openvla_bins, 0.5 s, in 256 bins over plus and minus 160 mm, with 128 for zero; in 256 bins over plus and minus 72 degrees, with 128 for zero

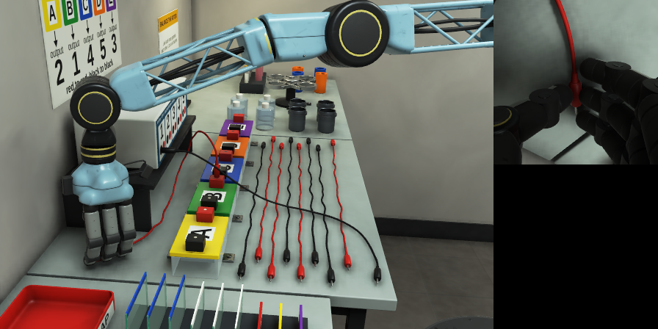R -270 156 956, -5 94 33, 56 30 -77, 5, tips 0 -15 175, 30 12 177, 0 13 178, -30 12 178. Base. Camera 550, 2 -92 -39

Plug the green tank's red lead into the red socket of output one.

127 127 128 128 129 129 7 128 128 128 128 128 128 128 128 128 128 128 128 128 128 128
